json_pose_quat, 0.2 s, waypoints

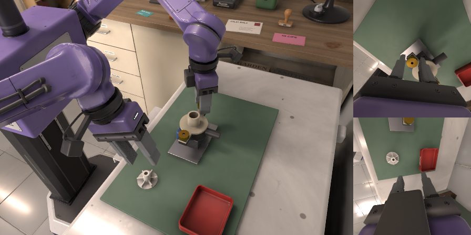R 513 -206 167, 34 3 -94, 94 5 34, 46. L 566 46 100, 0 0 -100, 52 -85 0, 36. Camera 704 -459 582, -28 64 -71, 94 35 -5
{"right": {"position": [0.513, -0.206, 0.167], "rotation": [0.117, 0.678, 0.715, 0.129], "gripper": 0.046}, "left": {"position": [0.566, 0.046, 0.100], "rotation": [0.001, -0.963, -0.270, -0.001], "gripper": 0.036}}

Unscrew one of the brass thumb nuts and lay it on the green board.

{"right": {"position": [0.513, -0.207, 0.167]}, "left": {"rotation": [0.000, -1.000, 0.010, -0.001]}}
